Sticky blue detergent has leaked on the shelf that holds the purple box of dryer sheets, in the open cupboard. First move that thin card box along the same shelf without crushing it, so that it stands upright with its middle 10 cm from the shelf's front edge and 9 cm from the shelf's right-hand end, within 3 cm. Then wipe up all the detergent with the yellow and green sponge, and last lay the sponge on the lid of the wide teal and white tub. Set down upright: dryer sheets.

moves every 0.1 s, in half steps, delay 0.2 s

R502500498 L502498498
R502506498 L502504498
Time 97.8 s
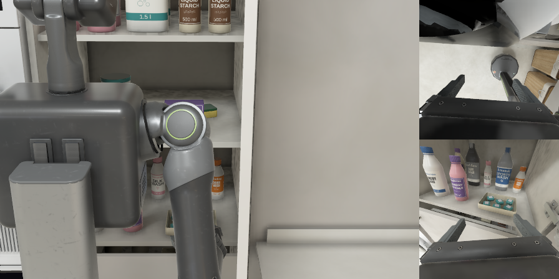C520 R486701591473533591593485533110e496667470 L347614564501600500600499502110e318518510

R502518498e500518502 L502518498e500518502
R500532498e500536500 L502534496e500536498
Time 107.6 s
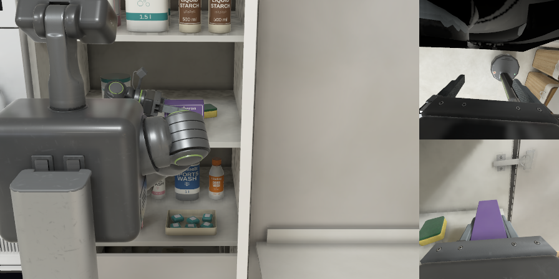C520 R481616629597523505506500400050e449648572 L347623564501600500600499502110e318526510

R502500498500500500508
hold
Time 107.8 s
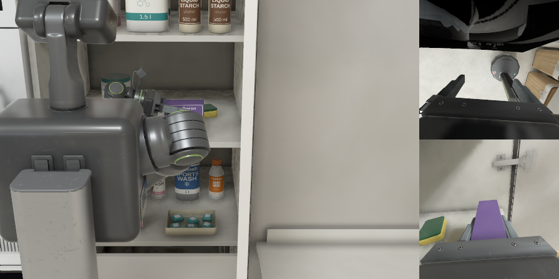C520 R481616629597523505505500400049e449648572 L347623564501600500600499502110e318526510

hold
hold
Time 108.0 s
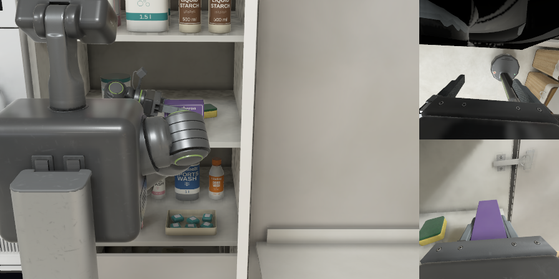C520 R481616629597523505505500400049e449648572 L347623564501600500600499502110e318526510

hold
hold
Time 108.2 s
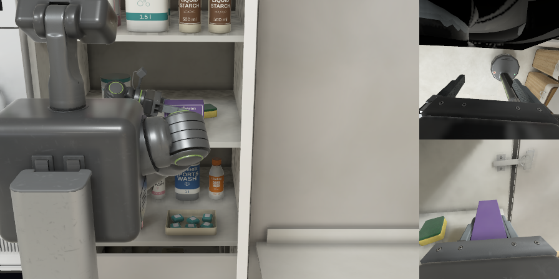C520 R481616629597523505505500400049e449648572 L347623564501600500600499502110e318526510

hold
R508484499
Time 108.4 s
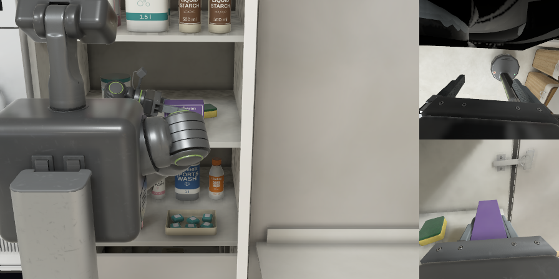C520 R481616629597523505505500400049e449648572 L347623564501600500600499502110e318526510

R516470502500496500500
R537474510500488500500
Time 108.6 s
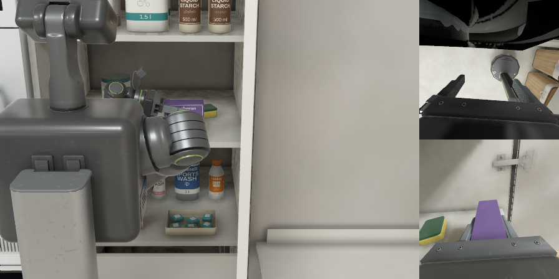C520 R481615629597523505506500400050e449648573 L347623564501600500600499502110e318526510

R556486518500482500500
R569494525502478500500
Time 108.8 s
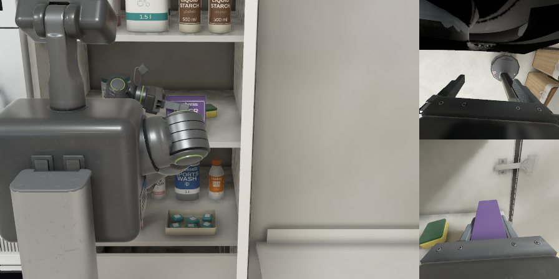C520 R485612630597523509510500400050e451648574 L346623564501600500600499502110e318526510

R573498526502476500500
R571498524500476500500
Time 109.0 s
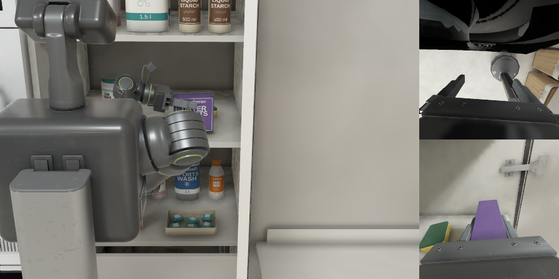C520 R492611633596523517518500402050e456650575 L347623564501600500600499502110e318526509

R563500523500480500500
R544510515500486500500
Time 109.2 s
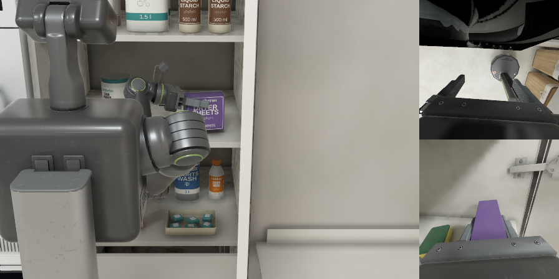C520 R500611636594523526527500404050e463653575 L347623564501600500600499502110e318527509

R527520507500490500500
R512518501
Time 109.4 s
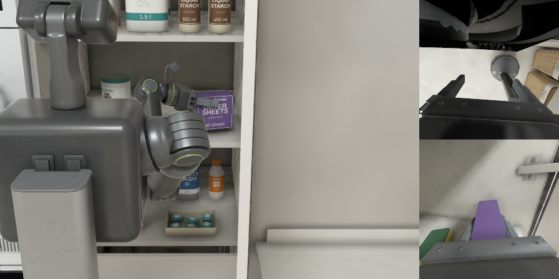C520 R504612638592523530531500405050e466653575 L347623564501600500600499502110e318527509

R506514497
R502508498
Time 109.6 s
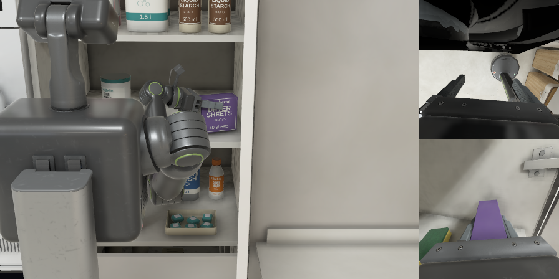C520 R507615639591523533534500406050e469656574 L347623564501600500600499502110e318527509

hold
hold
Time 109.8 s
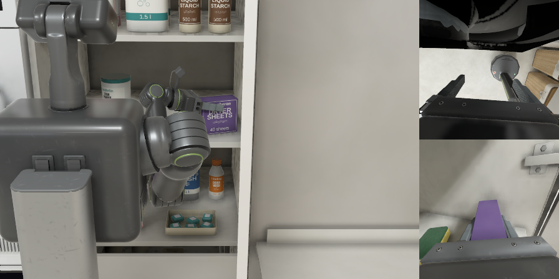C520 R506616639591523533534500406050e469657573 L347623564501600500600499502110e318527509

hold
hold
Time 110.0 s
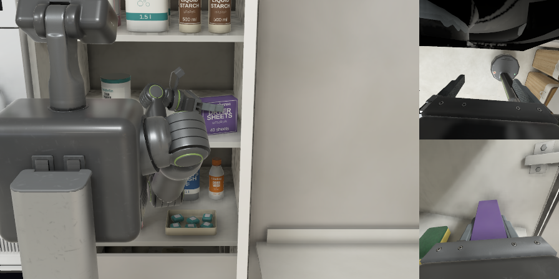C520 R506616639591523533534500406050e469657573 L347623564501600500600499502110e318527509

hold
R504500498500500500540
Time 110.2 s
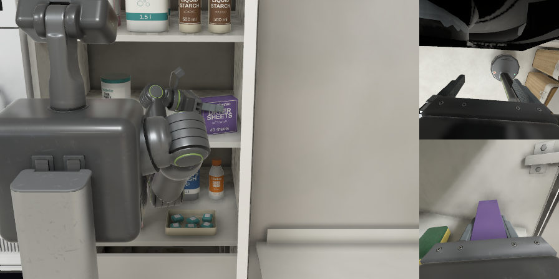C520 R506616639591523533534500406050e469657573 L347623564501600500600499502110e318527510

R504500498500500500540
R504500498500500500540
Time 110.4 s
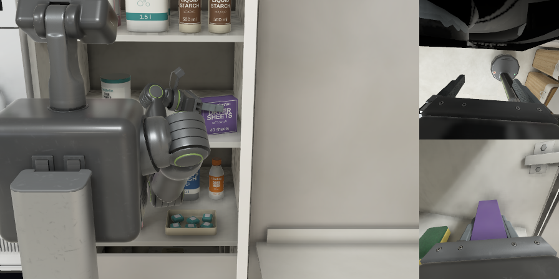C520 R506616639591523533534500406050e469657573 L347623564501600500600499502110e318527510

R504500498500500500540
R504500498500500500540
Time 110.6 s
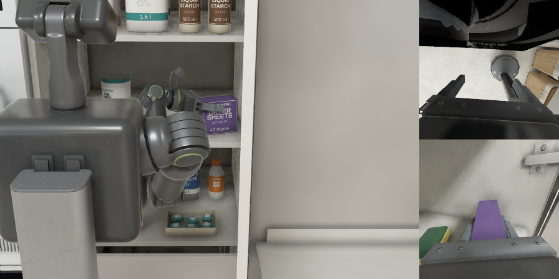C520 R506616639591523533534500406050e469657573 L347623564501600500600499502110e318527510

R504500496500500500537
R502500496
